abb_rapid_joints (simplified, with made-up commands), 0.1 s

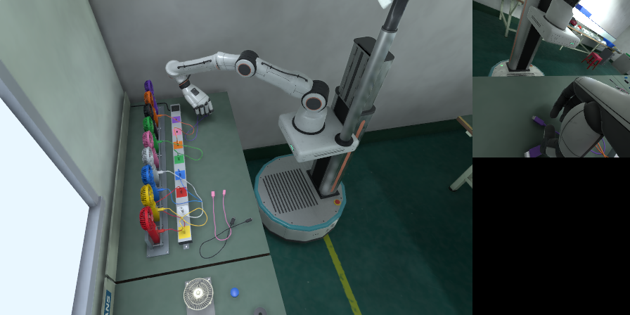R joints 32 66 45 -122 -134 70, 568 -313 30, -6 -4 -100, -63 78 1, 6, tips 24 47 155, 25 86 157, 9 62 105, -14 57 94, -30 56 85. Torso joints 479. Base. Camera 689 956 1137, -15 -62 -77, -97 25 -1
MoveAbsJ [32.2,65.8,45.1,-121.7,-134.1,69.6], v10, fine, tool0;
g_MoveTo 5.9;
Set_thumb [24.2,46.8,154.5];
Set_index [25.2,86.5,156.5];
Set_middle [9.3,61.6,105.2];
Set_ring [-13.9,57.0,94.1];
Set_little [-30.4,55.7,84.8];
Set_torso [479.5];
Set_base [0.0,0.0,0.0];

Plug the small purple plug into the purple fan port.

MoveAbsJ [32.2,66.5,44.9,-122.5,-133.0,68.8], v80, fine, tool0;
g_MoveTo 6.1;
Set_thumb [23.9,46.7,154.9];
Set_index [24.7,86.0,156.6];
Set_middle [9.2,61.6,105.3];
Set_ring [-14.3,57.1,93.3];
Set_little [-30.2,55.8,84.8];
Set_base [0.0,0.2,0.0];
